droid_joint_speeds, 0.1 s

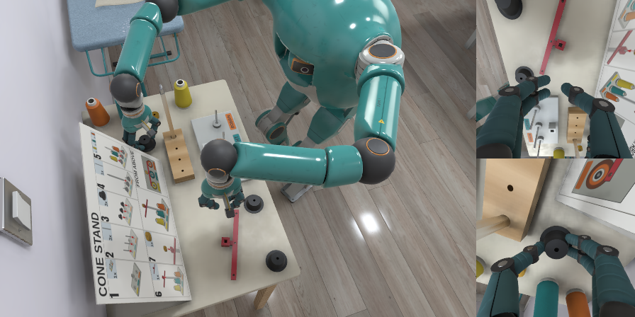R joints 114 42 -78 63 93 -86 39, 639 -102 45, 0 0 -100, 99 12 0, 30, tips 0 -24 145, 12 23 146, -12 23 146. L joints 119 66 -79 82 -80 92 19, 594 237 131, -1 0 -100, 92 -40 -1, 16, tips 0 17 145, 12 -16 147, -12 -16 146. Torso joints 353. Base. Camera 784 523 964, -31 -38 -87, -79 61 2

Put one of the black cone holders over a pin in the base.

[0.26, 0.59, -0.11, 0.56, 0.30, -0.14, 0.05, 0.88, 0.000, 0.000, 0.000, 0.000, 0.000, 0.000, 0.000, 0.000, 0.000, 0.03, 0.00, 0.01, 0.00, 0.00, 0.02, 0.00, 0.87, 0.000, 0.000, 0.000, 0.000, 0.000, 0.000, 0.000, 0.000, 0.000, -0.010, 0.000, 0.000, 0.00]
